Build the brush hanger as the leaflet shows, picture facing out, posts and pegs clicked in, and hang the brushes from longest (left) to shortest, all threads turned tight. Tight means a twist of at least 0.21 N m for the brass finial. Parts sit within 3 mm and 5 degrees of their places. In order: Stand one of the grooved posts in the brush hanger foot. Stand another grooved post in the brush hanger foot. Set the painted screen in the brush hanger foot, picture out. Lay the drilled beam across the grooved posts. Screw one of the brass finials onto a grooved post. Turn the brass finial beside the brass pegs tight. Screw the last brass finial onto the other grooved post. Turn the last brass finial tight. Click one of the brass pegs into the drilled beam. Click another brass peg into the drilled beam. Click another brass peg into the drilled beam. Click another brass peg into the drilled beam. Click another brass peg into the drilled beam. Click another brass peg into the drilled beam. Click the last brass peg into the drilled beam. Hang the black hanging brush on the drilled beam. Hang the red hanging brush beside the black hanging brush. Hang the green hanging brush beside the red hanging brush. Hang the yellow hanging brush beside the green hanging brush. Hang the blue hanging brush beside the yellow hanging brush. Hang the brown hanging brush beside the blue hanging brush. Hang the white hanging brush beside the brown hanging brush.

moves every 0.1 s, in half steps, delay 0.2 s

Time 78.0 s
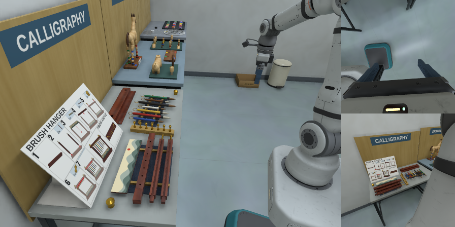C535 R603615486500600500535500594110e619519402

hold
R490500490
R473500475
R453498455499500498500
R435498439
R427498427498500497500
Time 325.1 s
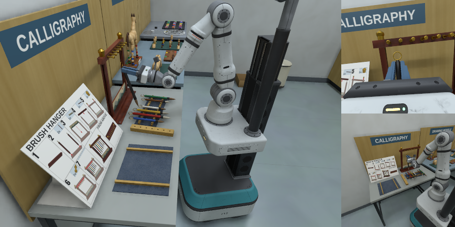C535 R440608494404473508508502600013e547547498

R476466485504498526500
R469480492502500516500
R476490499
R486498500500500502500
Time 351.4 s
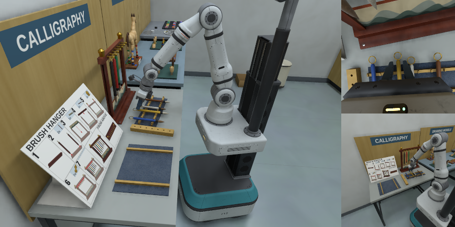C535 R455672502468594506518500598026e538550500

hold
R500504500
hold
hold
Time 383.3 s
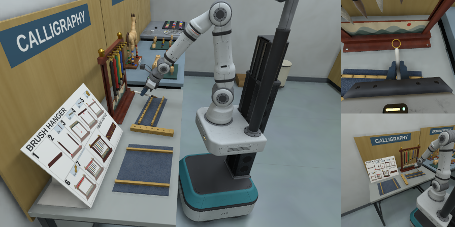C535 R454660528439578514506487599010e551546506

R473482566513486537500
R482486559509486537500
R493484549507488537500
R501482538505490538500
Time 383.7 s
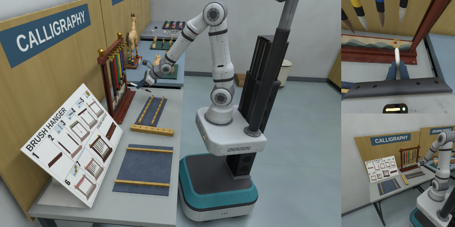C535 R447656544419557513499478598010e546548513

R508474525501490538500
R508466517499492538500
R509454507495494539500
R506444501494494541500
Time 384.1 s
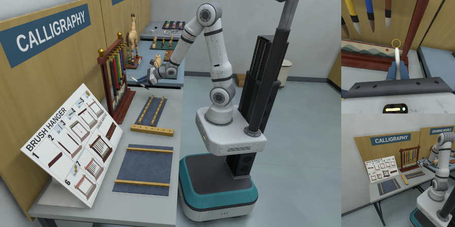C535 R448651550406535507499476597010e542550520

R504434497491496540500
R499428496489498540500
R495420493489500540500
R491416493487500538500
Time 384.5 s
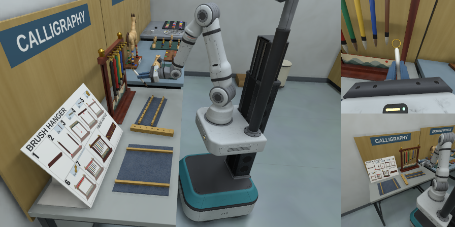C535 R449641550401512504501481598010e542551523

R489410493487500538500
R485406494487500538500
R479410497487502536500
R471420496488502532500
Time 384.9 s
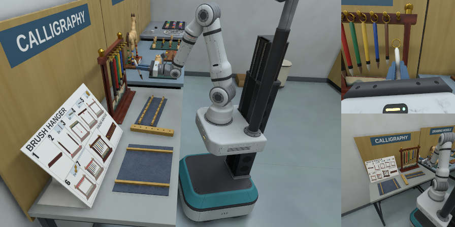C535 R447623549401486504505490599010e542550521

R467438498491500523500
R464464499494500513500
R472484502497500506500
R486496500
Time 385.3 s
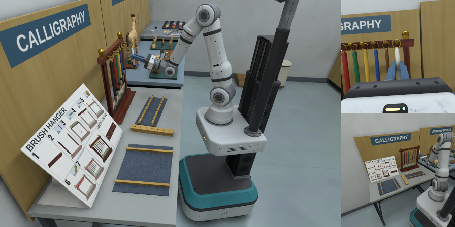C535 R441609548406467506507499600010e541550519

hold
hold
hold
R488500502
